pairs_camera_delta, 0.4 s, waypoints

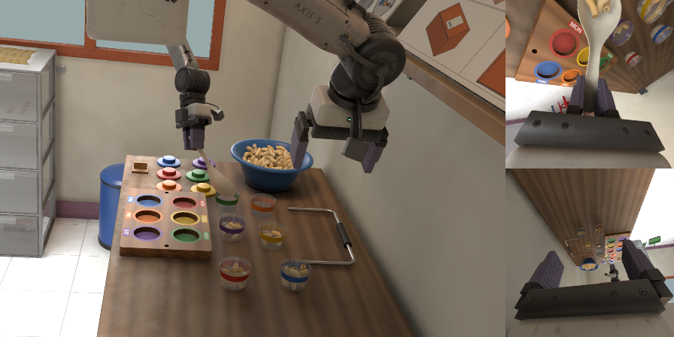R 113 -17 858, -18 74 65, -98 -6 -20, 94. L -156 -63 1606, 4 99 -12, 64 -11 -76, 18. Base. Camera 775, 13 -91 -39

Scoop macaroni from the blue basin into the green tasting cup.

R: position x=+0 y=+0 z=+0 | L: position x=+14 y=-14 z=+23 rotation rx=-10.2 ry=-4.0 rz=+4.6 grip=-18 | base forward=+0 left=+0 turn_left=+0.0
